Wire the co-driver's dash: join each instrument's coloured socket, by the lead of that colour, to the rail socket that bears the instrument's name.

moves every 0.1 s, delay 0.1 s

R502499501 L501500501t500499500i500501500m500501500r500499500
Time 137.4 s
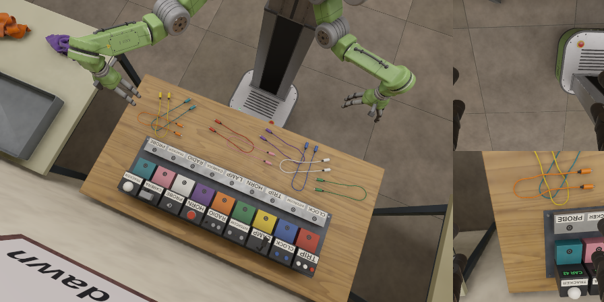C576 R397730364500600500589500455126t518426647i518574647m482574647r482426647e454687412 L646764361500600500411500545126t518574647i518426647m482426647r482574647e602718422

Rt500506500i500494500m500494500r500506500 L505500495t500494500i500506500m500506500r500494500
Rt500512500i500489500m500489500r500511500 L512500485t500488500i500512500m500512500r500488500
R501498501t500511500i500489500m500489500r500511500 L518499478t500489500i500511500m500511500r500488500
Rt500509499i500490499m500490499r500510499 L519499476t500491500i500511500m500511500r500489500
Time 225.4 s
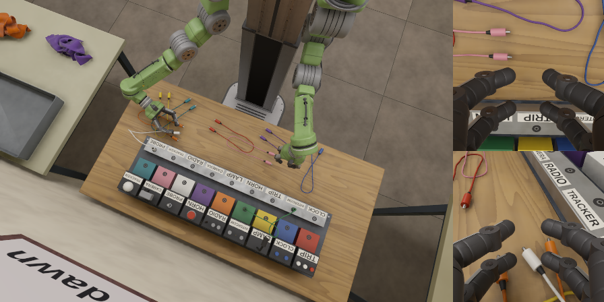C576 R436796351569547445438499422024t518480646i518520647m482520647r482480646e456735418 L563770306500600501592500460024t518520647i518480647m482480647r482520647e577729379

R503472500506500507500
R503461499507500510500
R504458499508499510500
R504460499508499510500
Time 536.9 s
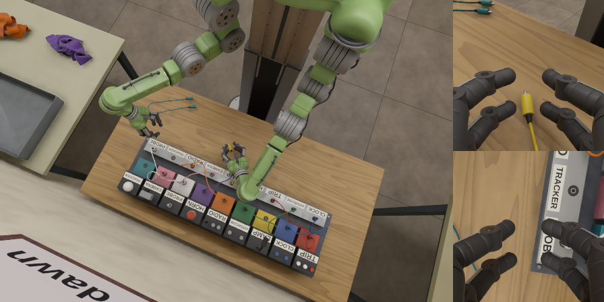C576 R423769341534594492477500403024t518480647i518520647m482520647r482480647e466714389 L505796326474547585596500529024t518520647i518480646m482480647r482520647e559731331

hold
hold
L500500500
hold
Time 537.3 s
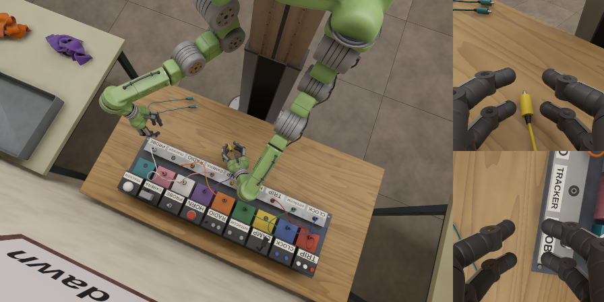C576 R423769341534594492477500403024t518480647i518520647m482520647r482480647e466714389 L506796326474547584596500529024t518520647i518480646m482480647r482520647e559731331

hold
L501499501
hold
hold
L502506502500498500500t500499500i500501500m500501500r500499500
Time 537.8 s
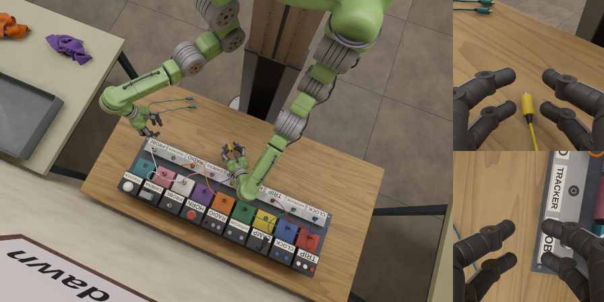C576 R423769341534594492477500403024t518480647i518520647m482520647r482480647e466714389 L505796326474547584596500529024t518520647i518480646m482480647r482520647e559731331

L503513503500495500500t500493498i500509497m500510497r500490497
L503516503500493500500t500497500i500502500m500502500r500498500
L502514502500492500500t500495498i500506498m500506498r500494498e508512507
L502511501500493500500t500489496i500515495m500515495r500486495e508511506
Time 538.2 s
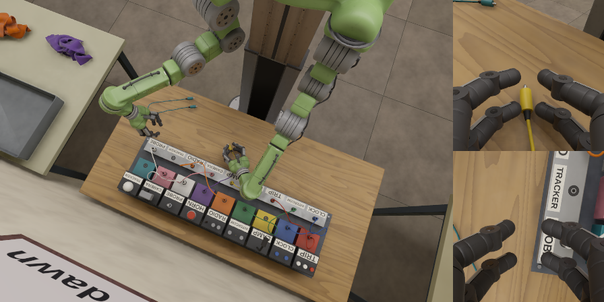C576 R423769341534594492477500403024t518480647i518520647m482520647r482480647e466714389 L506801327468547582593500536015t518516646i518484645m482485646r482515646e561734332

R501499501 L502509501500494500500t500501501i500499501m500498501r500501501
L501504500500496501500
Lm500492503r500507503
hold
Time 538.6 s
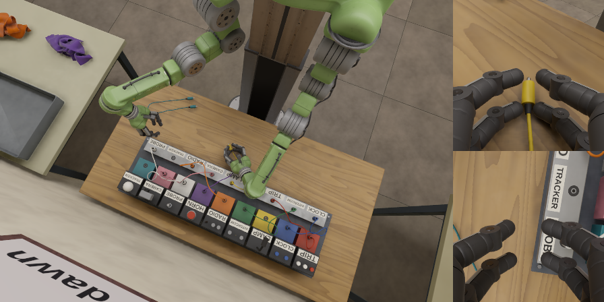C576 R423769341534594492477500403024t518480647i518520647m482520647r482480647e466714389 L506804327462547580591500542013t518515647i518486646m482486646r482514646e563738335

Lt500501500m500497501r500504502
Lm500497501
Lr500504501
L501501502r500504501
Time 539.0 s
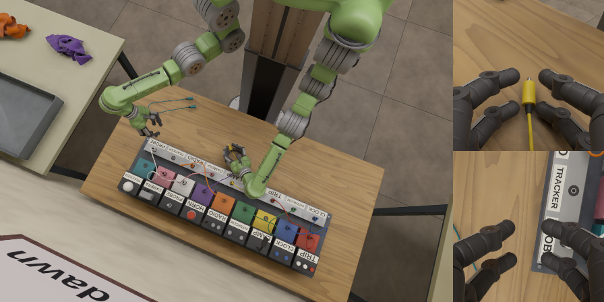C576 R423769341534594492477500403024t518480647i518520647m482520647r482480647e466714389 L506804326462547580590501543017t518517647i518484646m482483647r482515647e564738335

Lt500499500
L501502503m500499500
L501503503t500497500i500502500m500502500r500500501
Lt500495500i500504500m500505500r500496500
Lt500495500i500504500
Lt500495500i500504500m500506500r500495500
Lt500495500i500504500m500507499r500494500
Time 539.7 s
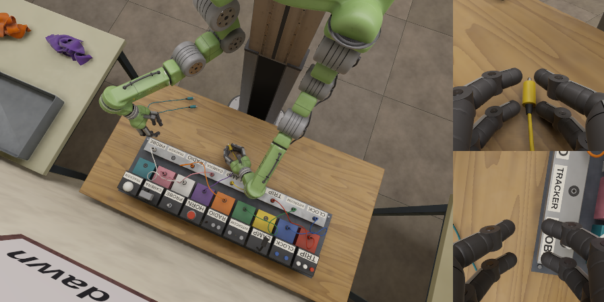C576 R423769341534594492477500403024t518480647i518520647m482520647r482480647e466714389 L505804326462547580590501543009t518512647i518487646m482485647r482515647e563738335

Lt500495500i500504500m500507499
Lt500495500i500505500m500507499r500493499
Li500505500m500506499
Li500505500m500505500r500494500
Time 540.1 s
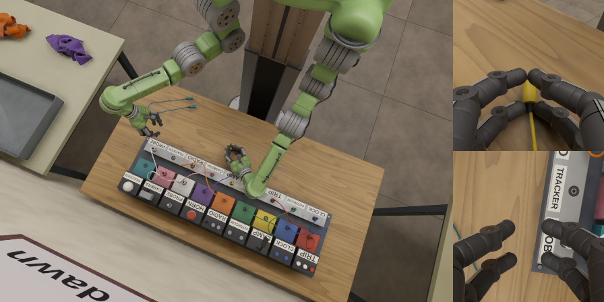C576 R423769341534594492477500403024t518480647i518520647m482520647r482480647e466714389 L506804326462547580590500543000t518506647i518491647m482491647r482514647e563737335

L500503503500500500500t500497498i500504498m500504498r500495498
Lt500495497i500505497m500505497r500493497
Lt500494498i500506497m500506497r500492497
hold
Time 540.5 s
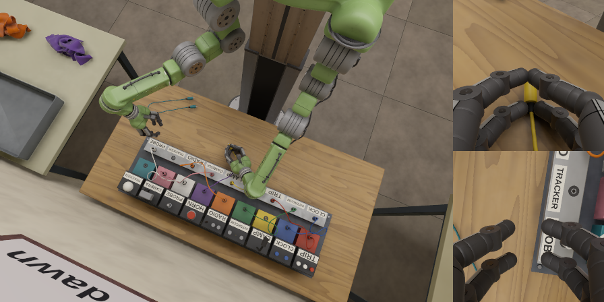C576 R423769341534594492477500403024t518480647i518520647m482520647r482480647e466714389 L506804327462547580590500543000t518505646i518492647m482493646r482514647e563737335

hold
hold
L500502502
Lt500496498i500506498
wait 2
Lt500497498i500506497
hold
L501501502i500505498
L501495502
L500487502t500493497i500510496m500510496r500487496
